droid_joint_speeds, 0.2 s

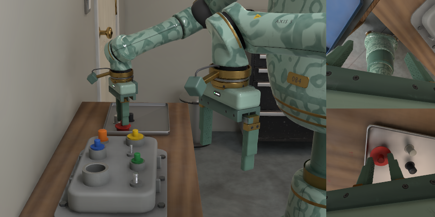R joints -1 53 -10 83 80 -90 33, 319 -508 39, -1 0 -100, -10 -100 0, 29. L joints 71 28 -90 103 102 -102 108, 397 90 191, 0 0 -100, 0 -100 0, 110. Torso joints 513. Base. Camera 868 689 525, -47 -82 -33, -87 49 1

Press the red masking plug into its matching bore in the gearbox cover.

[0.03, -0.06, -0.03, -0.10, -0.07, 0.07, -0.08, 0.74, 0.00, 0.00, 0.00, 0.00, 0.00, 0.00, 0.00, 0.00, 0.000, 0.000, 0.000, 0.00]
